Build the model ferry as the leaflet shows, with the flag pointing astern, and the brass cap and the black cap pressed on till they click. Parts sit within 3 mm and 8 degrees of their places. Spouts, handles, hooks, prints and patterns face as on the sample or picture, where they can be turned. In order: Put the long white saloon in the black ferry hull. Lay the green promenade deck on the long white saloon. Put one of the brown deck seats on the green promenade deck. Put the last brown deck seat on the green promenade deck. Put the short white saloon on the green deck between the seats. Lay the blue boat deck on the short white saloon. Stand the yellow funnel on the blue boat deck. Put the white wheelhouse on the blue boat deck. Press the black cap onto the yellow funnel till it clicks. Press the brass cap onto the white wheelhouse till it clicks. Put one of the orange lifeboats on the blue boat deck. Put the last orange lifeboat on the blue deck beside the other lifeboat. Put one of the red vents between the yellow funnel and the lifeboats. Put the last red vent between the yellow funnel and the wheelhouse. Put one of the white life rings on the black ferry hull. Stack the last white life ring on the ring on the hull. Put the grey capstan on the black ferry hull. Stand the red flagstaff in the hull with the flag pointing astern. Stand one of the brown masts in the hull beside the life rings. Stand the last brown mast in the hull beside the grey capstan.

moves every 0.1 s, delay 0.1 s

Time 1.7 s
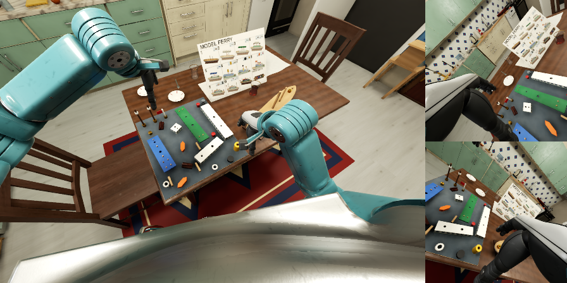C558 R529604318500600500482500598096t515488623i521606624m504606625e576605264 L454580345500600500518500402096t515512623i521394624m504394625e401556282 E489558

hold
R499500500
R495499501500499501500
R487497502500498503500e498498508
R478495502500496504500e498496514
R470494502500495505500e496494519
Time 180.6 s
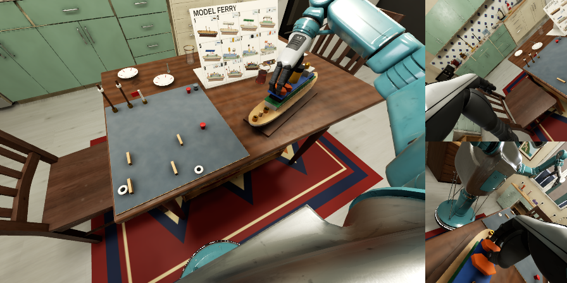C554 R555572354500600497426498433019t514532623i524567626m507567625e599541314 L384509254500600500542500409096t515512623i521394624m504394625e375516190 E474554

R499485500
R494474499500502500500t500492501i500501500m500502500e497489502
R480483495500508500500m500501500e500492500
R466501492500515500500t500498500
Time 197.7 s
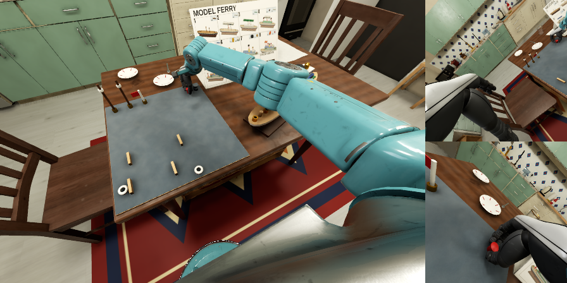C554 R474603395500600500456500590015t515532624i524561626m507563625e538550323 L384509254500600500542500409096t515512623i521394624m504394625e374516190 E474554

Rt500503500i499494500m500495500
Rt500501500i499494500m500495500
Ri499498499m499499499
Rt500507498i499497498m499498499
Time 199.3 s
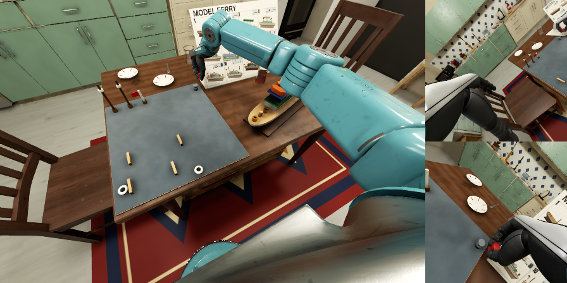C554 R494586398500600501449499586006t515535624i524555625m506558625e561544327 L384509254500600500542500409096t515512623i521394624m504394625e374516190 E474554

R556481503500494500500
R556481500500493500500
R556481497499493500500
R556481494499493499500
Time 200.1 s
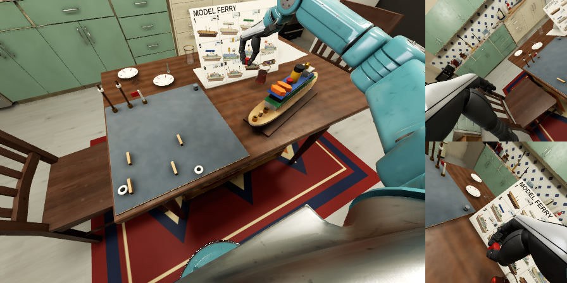C554 R538571395501600501435500576007t515535624i524555625m506558625e591539319 L384509254500600500542500409096t515512623i521394624m504394625e374516190 E474554

R552481480500493499500
R551482477500493499500
R549483474499493499500
R548483471499494500500
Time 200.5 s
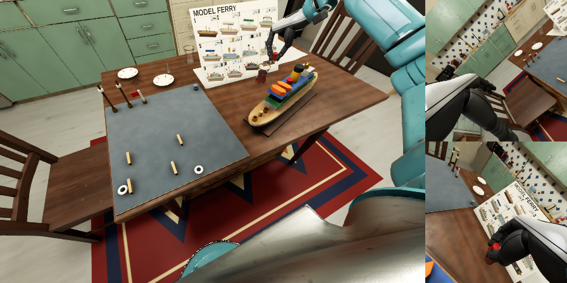C554 R562562386501600501427500568007t515535624i524555625m506558625e607536307 L384509254500600500542500409096t515512623i521394624m504394625e374516190 E474554

R542494473499495500500
R533512479500496500500
R520526487
R509528494
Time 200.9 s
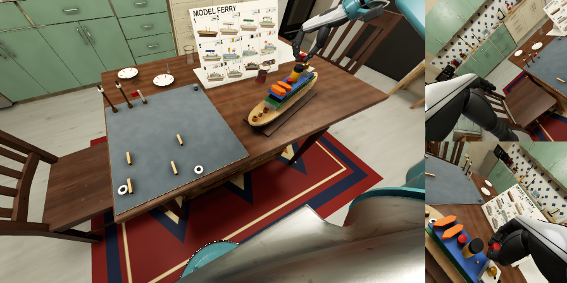C554 R578563376501600501422500563007t515535624i524555625m506558625e617535296 L384509254500600500542500409096t515512623i521394624m504394625e374516190 E474554

R502521499
R500510500
hold
hold
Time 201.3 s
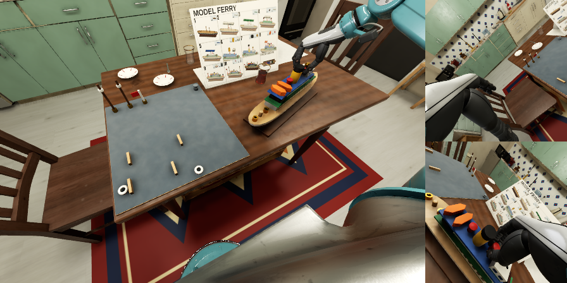C554 R579570375501600501422501563007t515535624i524555625m506558625e618536295 L384509254500600500542500409096t515512623i521394624m504394625e374516190 E474554

Rt499510497
hold
hold
R500501501501500500500
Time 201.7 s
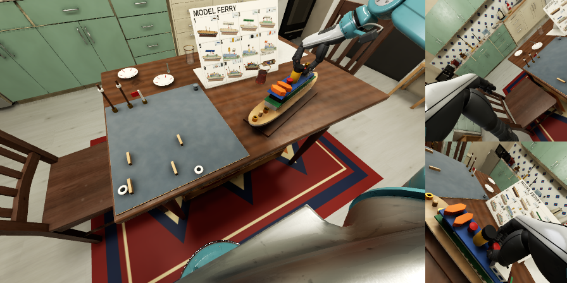C554 R579570375501600501422501563007t515535624i524555625m506558625e618536294 L384509254500600500542500409096t515512623i521394624m504394625e374516190 E474554

R500501501503500500500
R500502500504500500500
R500503500504500501500
R500505500503500501500
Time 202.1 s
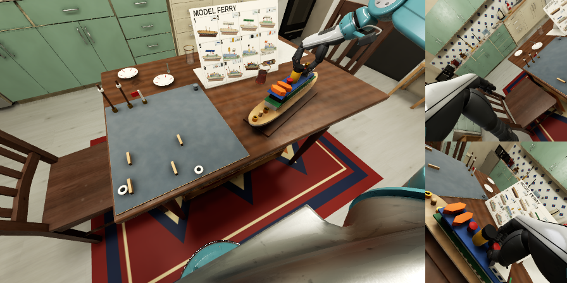C554 R579570375501600505422498563007t514535624i523555625m506558625e620535293 L384509254500600500542500409096t515512623i521394624m504394625e374516190 E474554

R501507500
R500507500
R499507500
hold
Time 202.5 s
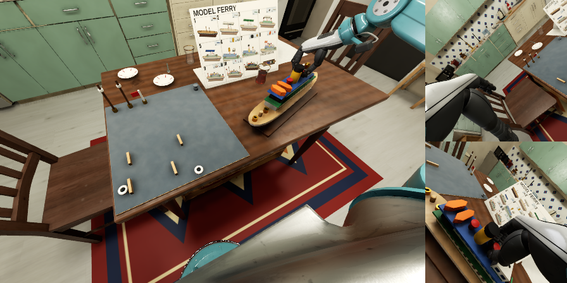C554 R579573375501600507422496563007t514535624i523555625m506558625e620535292 L384509254500600500542500409096t515512623i521394624m504394625e374516190 E474554

R500502500
hold
hold
R500501500t500505499i500498500m500497499
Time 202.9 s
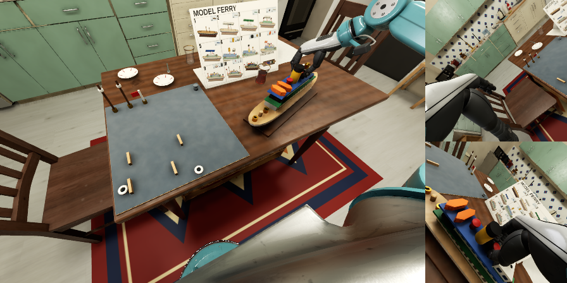C554 R579573375501600507422496563006t514535624i523555625m506558625e620535292 L384509254500600500542500409096t515512623i521394624m504394625e374516190 E474554

Rt500499500i500499500m500499500
Ri500501500m500501500
Rt500498500i500502500m500502500
Rt500498500i500503500m500502500
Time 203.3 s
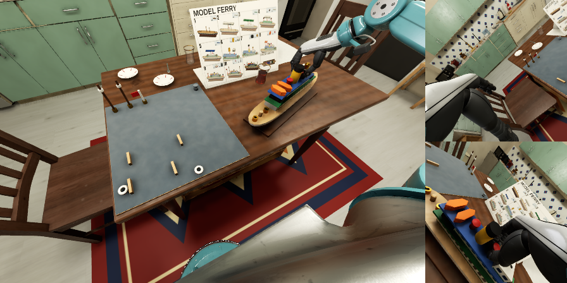C554 R579573375501600507422496563009t514534624i524555626m506559625e620535292 L384509254500600500542500409096t515512623i521394624m504394625e375516190 E474554

Rt500497500i500503500m500503500
Rt501492500i500510500m500506500
Rt501491501i500509500m500505500
Rt501491501
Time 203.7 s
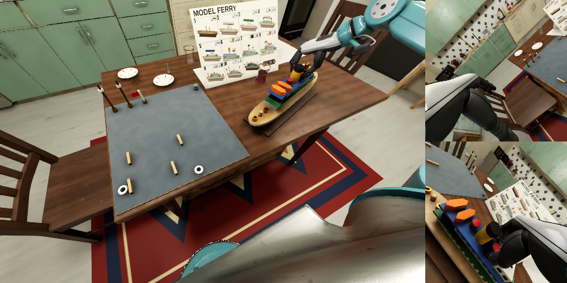C554 R579573375501600507422496563020t514529624i524564625m506565625e620535292 L384509254500600500542500409096t515512623i521394624m504394625e375516190 E474554

Rt501492501
hold
Rt501494501
Rt501496501
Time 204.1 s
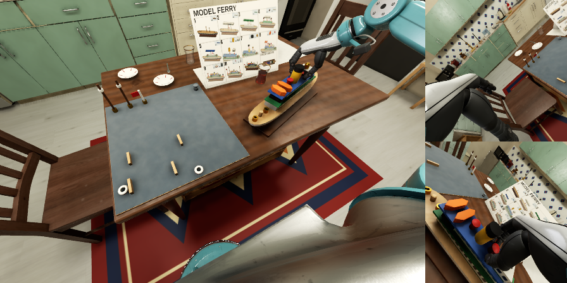C554 R579573375501600507422496563026t515525624i524566625m506566625e620535292 L384509254500600500542500409096t515512623i521394624m504394625e375516190 E474554

Rt501500500i500499500m500499500
R500495500t501507499i500497499m500497499
R500483500t501511498i499495499m500495499
R500467500t501512497i499495498m500495498
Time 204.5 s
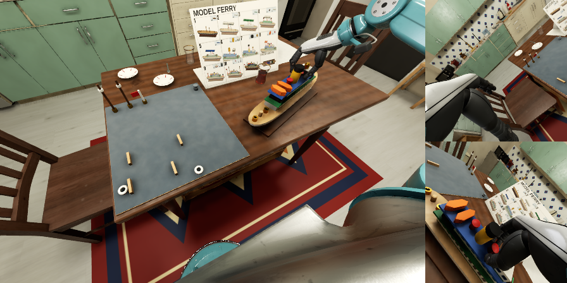C554 R579571375501600507422496563019t516529624i524564625m506564625e620535292 L384509254500600500542500409096t515512623i521394624m504394625e374516190 E474554

R500457500t499498501i500502501m500503501
R501462500i501504501
R500477500
R500498500
